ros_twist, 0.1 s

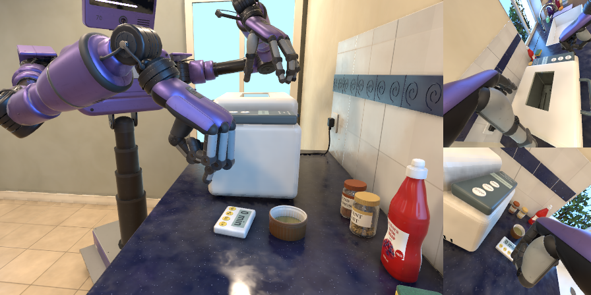R 985 -109 130, -4 -1 -100, 76 64 -4, 0, tips 37 77 140, 30 83 218, 11 77 130, -17 70 115, -39 68 105. L 734 346 359, 0 1 -100, -100 0 0, 168, tips 26 19 216, 37 -182 218, 7 -183 219, -22 -184 213, -49 -181 180. Camera 1503 -453 371, -77 58 -26, 61 80 -1

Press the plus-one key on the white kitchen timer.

right_twist: {linear: {x: 0.059, y: 0.100, z: -0.080}, angular: {x: -0.06, y: 0.03, z: 0.22}}
right_gripper: {position: 0.000}
right_thumb: {thumb_x: 0.000, thumb_y: 0.000, thumb_z: 0.000}
right_index: {index_x: 0.000, index_y: 0.000, index_z: 0.000}
right_middle: {middle_x: 0.000, middle_y: 0.000, middle_z: 0.000}
right_ring: {ring_x: 0.000, ring_y: 0.000, ring_z: 0.000}
right_little: {little_x: 0.000, little_y: 0.000, little_z: 0.000}
left_twist: {linear: {x: 0.000, y: 0.000, z: 0.000}, angular: {x: 0.00, y: 0.00, z: 0.00}}
left_gripper: {position: 0.168}
left_thumb: {thumb_x: 0.000, thumb_y: 0.000, thumb_z: 0.000}
left_index: {index_x: 0.000, index_y: 0.000, index_z: 0.000}
left_middle: {middle_x: 0.000, middle_y: 0.000, middle_z: 0.000}
left_ring: {ring_x: 0.000, ring_y: 0.000, ring_z: 0.000}
left_little: {little_x: 0.000, little_y: 0.000, little_z: 0.000}
